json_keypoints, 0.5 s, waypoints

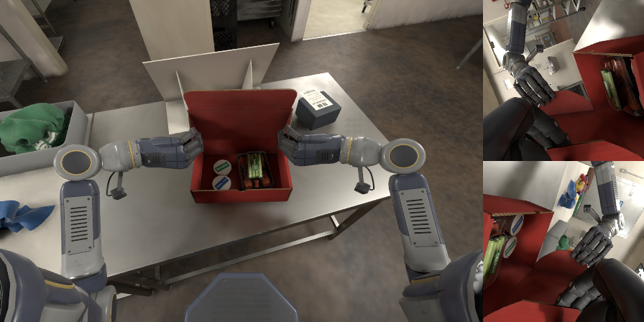R 460 -117 188, 83 43 -34, -46 89 0, 1, tips 12 36 123, 21 53 125, 4 51 123, -12 58 121, -28 51 109. L 453 123 186, 85 -39 -35, 42 91 0, 1, tips 12 -37 124, 21 -54 125, 4 -52 123, -12 -52 120, -27 -52 109. Base. Head 0 55. Camera 103 0 605, 57 0 -82, 0 -100 0
{"right": {"points": [360.1, -168.6, 228.7, 465.1, -126.0, 187.7, 455.5, -107.5, 187.7], "thumb": [11.9, 36.5, 123.3], "index": [21.3, 53.5, 125.0], "middle": [3.7, 51.4, 123.5], "ring": [-12.5, 57.9, 120.7], "little": [-27.5, 51.0, 109.5]}, "left": {"points": [351.2, 170.4, 228.0, 457.6, 132.5, 186.2, 448.9, 113.7, 186.1], "thumb": [11.7, -37.3, 123.5], "index": [20.7, -53.8, 125.4], "middle": [3.9, -52.2, 123.1], "ring": [-11.9, -52.1, 120.3], "little": [-27.1, -51.5, 109.2]}, "base": [0.0, 0.0, 0.000], "head": [0.001, 0.961]}

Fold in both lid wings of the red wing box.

{"right": {"points": [325.7, -172.3, 172.4, 429.1, -127.6, 129.7, 419.5, -110.0, 129.7], "thumb": [18.1, 48.7, 119.1], "index": [20.0, 42.7, 120.7], "middle": [4.0, 50.9, 122.8], "ring": [-12.5, 58.6, 120.8], "little": [-27.6, 51.9, 109.5]}, "left": {"points": [316.9, 170.7, 173.4, 421.7, 130.1, 130.1, 412.8, 112.1, 130.2], "thumb": [18.1, -50.7, 119.2], "index": [19.8, -42.1, 120.5], "middle": [3.9, -52.4, 124.2], "ring": [-11.9, -52.2, 120.3], "little": [-27.3, -52.4, 109.2]}, "base": [0.3, 0.8, -0.001]}
